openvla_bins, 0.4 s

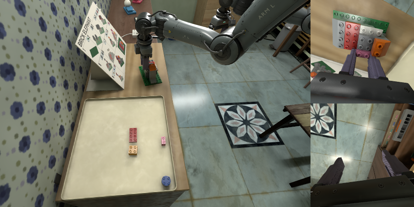R 342 -372 912, -3 61 79, -89 34 -29, 94. L -55 -199 812, -5 62 78, 29 76 -58, 31. Base. Camera 609, 3 -61 -79

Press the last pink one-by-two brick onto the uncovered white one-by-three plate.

128 128 128 128 128 128 255 128 128 128 128 128 128 124 128 128 128
